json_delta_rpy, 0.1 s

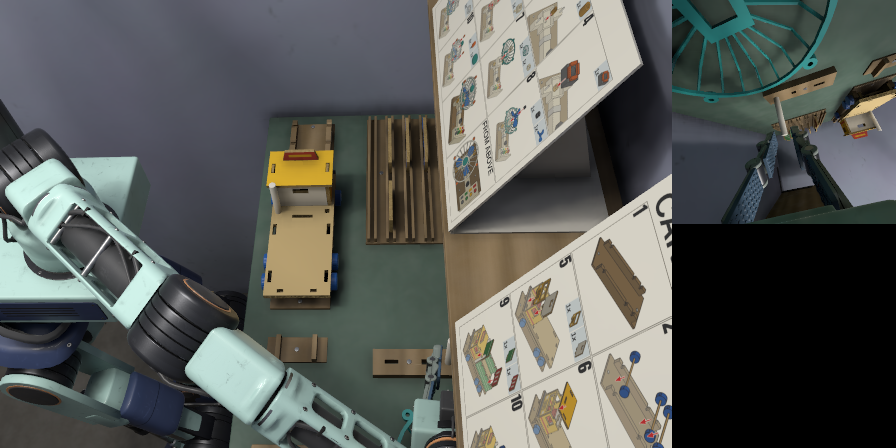R 602 -164 100, 9 86 -50, -99 11 0, 26. Base. Camera 515 -562 1024, -8 57 -82, 100 3 -7

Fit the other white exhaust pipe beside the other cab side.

{"arm": {"position": {"x": 0.4, "y": 5.1, "z": -3.0}}}
